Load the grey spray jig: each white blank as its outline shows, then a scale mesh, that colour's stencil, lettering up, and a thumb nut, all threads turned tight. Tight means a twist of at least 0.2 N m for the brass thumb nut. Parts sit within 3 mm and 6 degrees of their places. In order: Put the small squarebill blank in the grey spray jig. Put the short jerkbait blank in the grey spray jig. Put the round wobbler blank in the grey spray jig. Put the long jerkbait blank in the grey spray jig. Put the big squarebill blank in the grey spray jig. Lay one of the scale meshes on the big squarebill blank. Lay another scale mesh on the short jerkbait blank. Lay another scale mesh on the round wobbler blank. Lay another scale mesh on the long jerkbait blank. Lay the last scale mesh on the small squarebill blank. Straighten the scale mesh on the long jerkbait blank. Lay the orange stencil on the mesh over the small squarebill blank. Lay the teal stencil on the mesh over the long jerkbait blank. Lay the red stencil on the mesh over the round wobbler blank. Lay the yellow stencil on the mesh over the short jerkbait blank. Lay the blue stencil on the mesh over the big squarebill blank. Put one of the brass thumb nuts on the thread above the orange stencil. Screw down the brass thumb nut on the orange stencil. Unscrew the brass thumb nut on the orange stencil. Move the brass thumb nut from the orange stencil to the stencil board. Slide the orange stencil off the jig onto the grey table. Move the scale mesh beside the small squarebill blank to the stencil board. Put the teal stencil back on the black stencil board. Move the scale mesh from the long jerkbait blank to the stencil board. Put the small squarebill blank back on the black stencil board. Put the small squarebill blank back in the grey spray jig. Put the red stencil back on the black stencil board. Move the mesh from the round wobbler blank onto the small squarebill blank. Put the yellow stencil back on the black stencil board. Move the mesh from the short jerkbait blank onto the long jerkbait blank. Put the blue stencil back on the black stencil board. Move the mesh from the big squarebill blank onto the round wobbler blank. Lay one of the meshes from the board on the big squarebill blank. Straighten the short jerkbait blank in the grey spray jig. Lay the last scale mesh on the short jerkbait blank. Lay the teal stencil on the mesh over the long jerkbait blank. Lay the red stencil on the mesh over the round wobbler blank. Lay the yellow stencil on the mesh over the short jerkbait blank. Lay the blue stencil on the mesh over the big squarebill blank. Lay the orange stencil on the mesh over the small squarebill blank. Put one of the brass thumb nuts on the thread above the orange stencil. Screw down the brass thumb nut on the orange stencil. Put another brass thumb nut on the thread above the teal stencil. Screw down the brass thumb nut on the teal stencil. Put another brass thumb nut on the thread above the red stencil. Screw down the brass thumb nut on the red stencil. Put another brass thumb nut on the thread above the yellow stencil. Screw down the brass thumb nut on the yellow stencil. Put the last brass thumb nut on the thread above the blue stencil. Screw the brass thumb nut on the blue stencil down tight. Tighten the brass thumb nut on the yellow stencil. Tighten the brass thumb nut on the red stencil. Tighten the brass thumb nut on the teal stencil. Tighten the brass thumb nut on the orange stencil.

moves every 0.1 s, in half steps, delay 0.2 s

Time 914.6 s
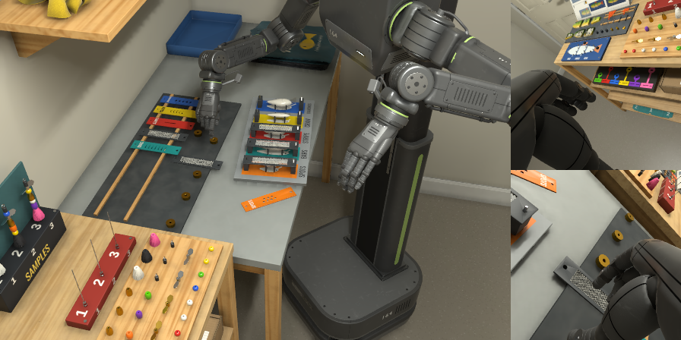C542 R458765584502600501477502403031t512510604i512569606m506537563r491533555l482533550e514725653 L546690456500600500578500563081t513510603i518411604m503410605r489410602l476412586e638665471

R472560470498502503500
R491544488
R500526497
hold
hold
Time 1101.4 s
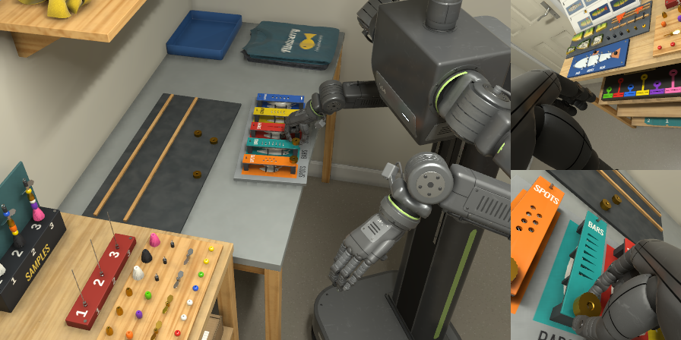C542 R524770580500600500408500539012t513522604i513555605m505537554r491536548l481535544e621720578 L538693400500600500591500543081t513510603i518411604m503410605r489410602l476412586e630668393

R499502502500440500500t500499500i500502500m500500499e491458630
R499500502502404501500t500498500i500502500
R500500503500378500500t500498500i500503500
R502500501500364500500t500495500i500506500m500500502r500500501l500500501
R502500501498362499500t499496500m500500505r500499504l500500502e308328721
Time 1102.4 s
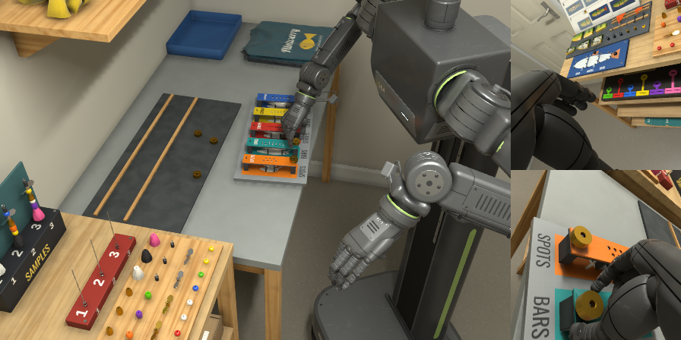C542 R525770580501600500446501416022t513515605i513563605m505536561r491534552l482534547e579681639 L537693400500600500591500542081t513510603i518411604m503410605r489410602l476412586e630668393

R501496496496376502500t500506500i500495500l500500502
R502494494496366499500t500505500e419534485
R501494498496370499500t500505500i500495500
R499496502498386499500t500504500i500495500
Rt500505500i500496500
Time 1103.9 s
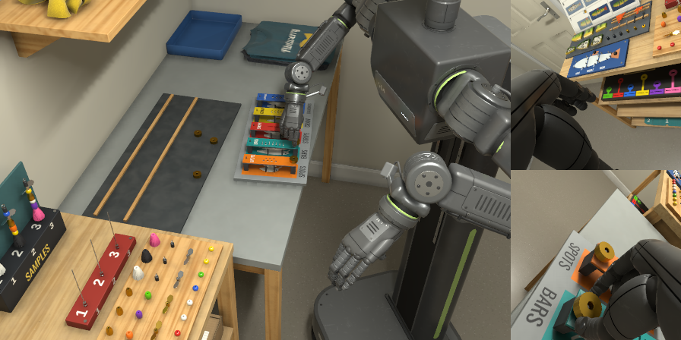C542 R524770580501600499461500408010t511523604i513554605m506536556r492534551l483533546e584688636 L537693400500600500591500543081t513510603i518411604m503410605r489410602l476412586e630668393

R499500502502612501500m500500498r500501498l500500498
R499500502502612501500
R499500502500614500500e608602302
R500500500500614500500t504514496m500501499r500501499l500501499e575582314
R500500500500612500500e544562336
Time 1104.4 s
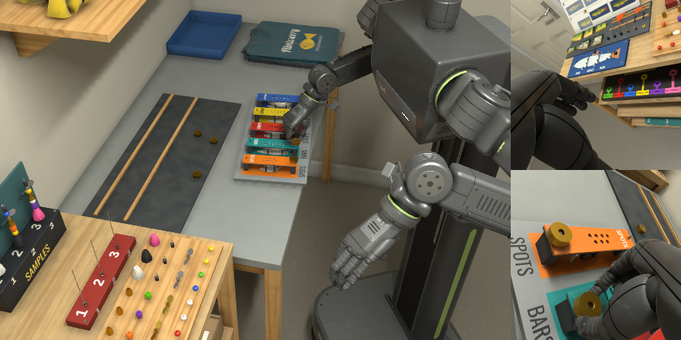C542 R524770580500600499406500465010t512523604i513554605m506536554r492535548l482533544e615710607 L538693400500600500591500543081t513510603i518411604m503410605r489410602l476412586e630668393

R499500502500602500500e520546368
R499498502502590501500t504513496r500501499e504534396
R499498502502564501500t502506499i501494499e496522438
R499498502500536500500t499500500i500501500r500499500e495510476
R499500502500498500500t499499500r500499501
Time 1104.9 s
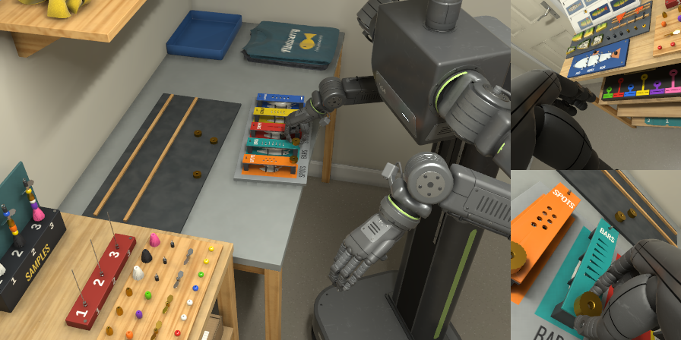C542 R524770580500600499406500533011t513523604i513555605m506537553r492536547l482534543e621719581 L538693399500600500591500543081t513510603i518411604m503410605r489410602l476412586e630668392

R499500502500460500500t500499500i500502500e493470597
R499500502502420501500t500498500i500502500
R499500502502388501500t500497500i500503500
R499500502500366500500t500494500i500506500m500499504r500500502l500499502
R502500501498358499500m500500505l500499504
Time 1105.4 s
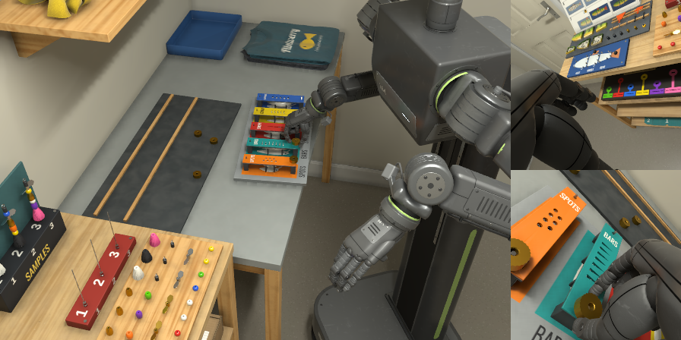C542 R524770580499600500400499500016t512519604i513558605m506537553r492535548l482534543e617711604 L538693399500600500591500542081t513510603i518411604m503410605r489410602l476412586e630668392

R500498500498368499500t501497500m500500506r500499505e287328686
R500498500498386499500m500500505r500500503e310368611
R500498497498402499500m500500504r500500503l500500501e351414554
R498498499500406500500r500500502l500500501e385450525
R498498499500398500500m500500502r500499502e428498504
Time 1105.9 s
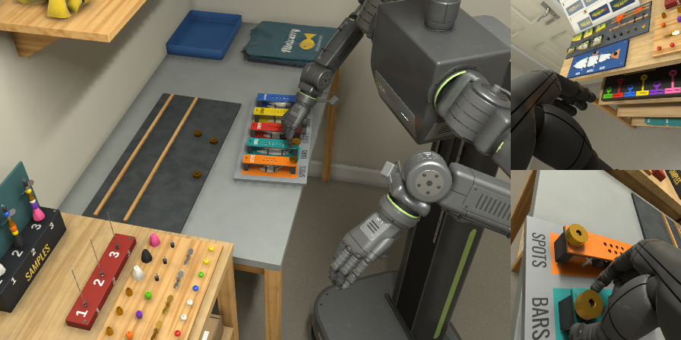C542 R525770580500600500440501420022t513515604i513563605m506537561r492534553l482533547e581682639 L537693400500600500591500542081t513510603i518411604m503410605r489410602l476412586e630668393

R500498497497388500500t500502500i500498500r500499502l501500503e445524494
R501496496494374501500t500505500i500495500
R501496496496366499500i500495500
R501496498497374500500t500505500i500495500
R500496500498396499500t500504500i500495500
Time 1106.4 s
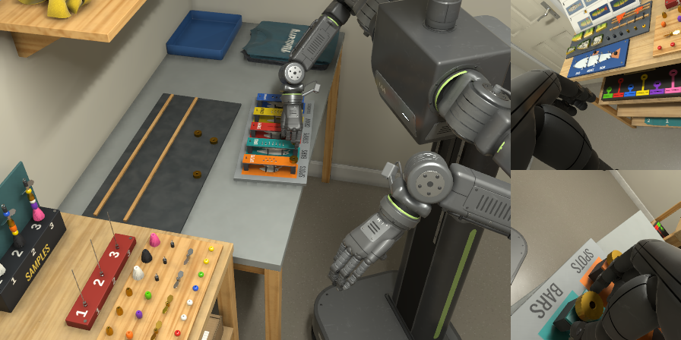C542 R525771579499600500519500402017t513518604i513559605m506537562r492533555l482533550e565684638 L538693400500600500591500543081t513510603i518411604m503410605r489410602l476412586e630668393

R502496501500448497500t500504500
R503498500501506498500t500501500
R502498501500556500500t500507498i501493498m500500499r500501499l500500499
R502498501500586500500t501513497i502487496m500500497r500500497l500500498e539456521
R502500501500602500500t501514496i502486495
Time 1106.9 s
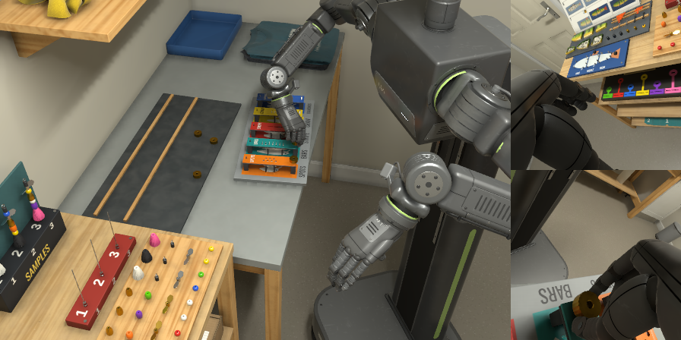C542 R524770579500600500546500411012t513521605i513555606m506537562r492533555l482533550e560686637 L537693400500600500591500543081t513510603i518411604m503410605r489410602l476412586e630668393

R500500500500608500500t502515496i502485495m500500497l501500498e576482511
R500498500500610500500m500500497r500500498l501500498e615520495
R500498500499610502500t503515496i502486496r500500498e656560470
R500498503499612502500i502487496m500500497r500500498l500500498e675582445
R500498503499612502500
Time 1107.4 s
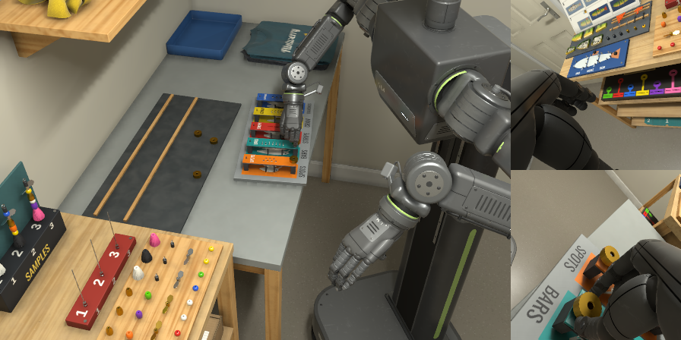C542 R524770579501600500472500404010t512522604i513553605m506537558r492533552l483533547e578686638 L537693400500600500591500542081t513510603i518411604m503410605r489410602l476412586e630668393

R500498503500612500500t503514496i502487496m500500497r500500498l500500498e668606375
R499500502502612501500
R500500500502612501500t504512497i502488497m500500498r500501498l500500498
R500500500502612501500m500501498l500501499e596594305
R500500500500612500500t503511497i502489497l500501499e562572325
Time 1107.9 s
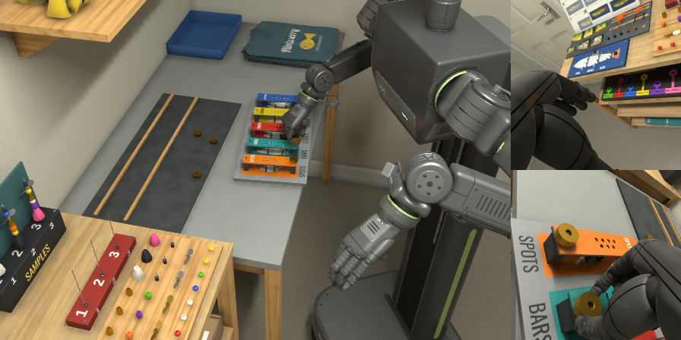C542 R524770580500600499411500454010t512523604i513554605m506537554r492533549l482533544e613707612 L538693400500600500591500543081t513510603i518411604m503410605r489410602l476412586e630668393

R500500500500610500500t502509498i501490497r499501499e534554349
R499500502500600500500t502508498i501491497l500501499e513542378
R499498502500584500500t503507499i501492498e500534406
R500498500500556500500t503507498m500500501r500501500
Rt503510497i502490497
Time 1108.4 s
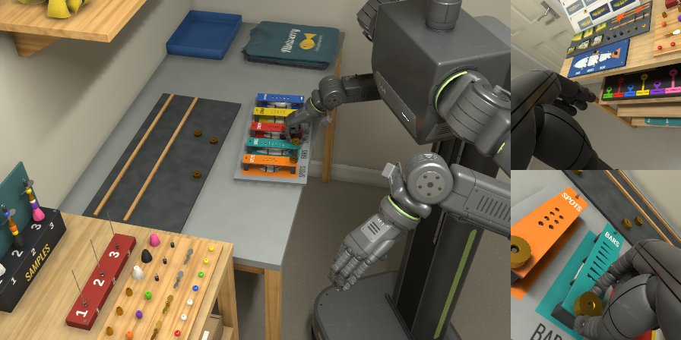C542 R524770580500600499404500527011t512523604i513555605m506538553r491535548l482535543e621719583 L538693399500600500591500543081t513510603i518411604m503410605r489410602l476412586e630668393

Ri501490497r500501499e495504489
Ri501489497
Rt503513497i502487496m500500499
Rt502514496i502486495
Rt501508498i501492498
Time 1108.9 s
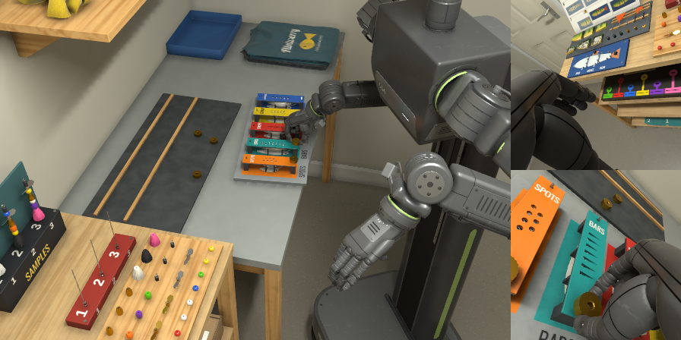C542 R524770580500600499408500539011t513523604i513554605m506538553r492536547l482535543e621720579 L538693400500600500591500542081t513510603i518411604m503410605r489410602l476412586e630668393

R499500502t500501500i500499500m500500501e498498513
R499500502499488502500t500499500i500501500m500500501e500488544
R499500502500460500500t500498500i500502500
R499500502502426501500t501498500i500502500
R499500502502392501500t501498500i500503500
R500500503500370500500t500494500i500506500m500499503r500499502l500499502
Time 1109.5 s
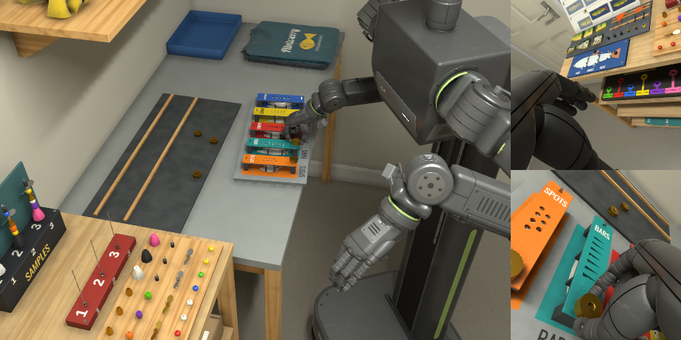C542 R524770580500600500402500520015t513520604i512557605m506538553r492536547l482535543e620716592 L538693399500600500591500543081t513510603i518411604m503410605r489410602l476412586e630668393

R502500501498362499500t499494500m500500505r500498505l500498505
R502500501498366499500t499496500i500504500r500499504l500499504e290328695
R500498500498380499500t500499500m499500505l500500502e303358626
R498498499498394499500t500501500m499499504r500500502l500500501e336400568
R497498498500402500500l500500501e370440531
